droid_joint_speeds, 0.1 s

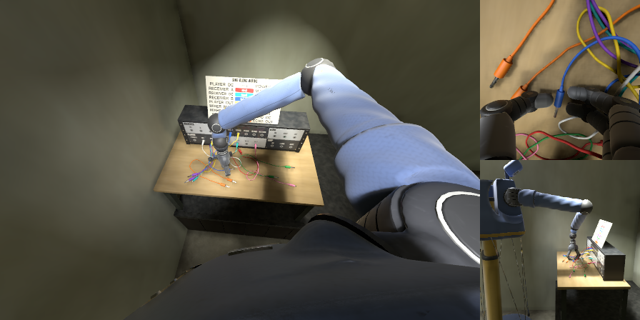R joints 83 28 -116 101 -65 -13 166, 681 -117 19, 1 -6 -100, 100 -6 2, 21, tips 0 -22 159, 15 21 160, -15 21 160. Torso joints 907. Head -19 53. Camera 127 -11 856, 57 -20 -80, -32 -95 1

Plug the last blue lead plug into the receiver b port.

[-0.05, -0.02, 0.00, -0.06, 0.03, -0.02, -0.04, 0.86, 0.000, 0.000, 0.000, 0.000, 0.000, 0.000, 0.000, 0.000, 0.000, 0.001, 0.00, 0.00]
